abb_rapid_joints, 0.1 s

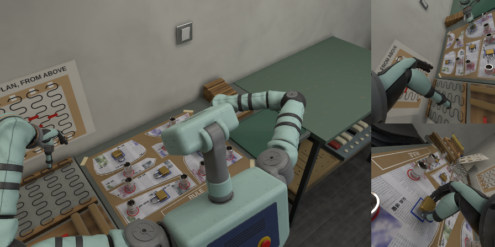R joints 95 83 -86 106 149 -64 -50, 494 -219 837, 0 0 -100, -7 100 0, 35, tips 13 15 104, 18 62 105, 3 63 105. L joints 104 102 -45 100 154 -106 29, 466 329 1141, 0 0 -100, -77 64 0, 81, tips 13 10 103, 18 -89 104, 3 -90 105. Torso joints 130. Base. Camera -291 334 1800, 65 -39 -65, -53 -84 -3
T_ROB_R: MoveAbsJ [95.4,83.1,-86.3,105.9,148.8,-64.0,-49.6], vmax, fine, tool0;
T_ROB_R: g_MoveTo 34.8;
T_ROB_R: Set_thumb [13.4,15.0,104.4];
T_ROB_R: Set_index [17.8,62.1,104.8];
T_ROB_R: Set_middle [3.1,62.6,105.4];
T_ROB_L: MoveAbsJ [103.7,102.1,-45.0,99.8,153.6,-105.6,28.9], vmax, fine, tool0;
T_ROB_L: g_MoveTo 80.6;
T_ROB_L: Set_thumb [12.7,10.3,103.3];
T_ROB_L: Set_index [17.8,-89.1,104.2];
T_ROB_L: Set_middle [3.4,-89.6,105.2];
Set_torso [130.4];
Set_base [0.0,0.0,0.0];

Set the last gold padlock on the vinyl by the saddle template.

T_ROB_R: MoveAbsJ [93.2,82.4,-86.4,105.8,146.9,-61.8,-50.9], vmax, fine, tool0;
T_ROB_R: g_MoveTo 20.4;
T_ROB_R: Set_thumb [14.8,34.2,100.3];
T_ROB_R: Set_index [17.4,49.8,102.2];
T_ROB_R: Set_middle [3.4,55.6,102.9];
T_ROB_L: MoveAbsJ [103.6,102.2,-45.0,99.8,153.6,-105.5,28.7], vmax, fine, tool0;
Set_base [0.1,0.1,0.0];
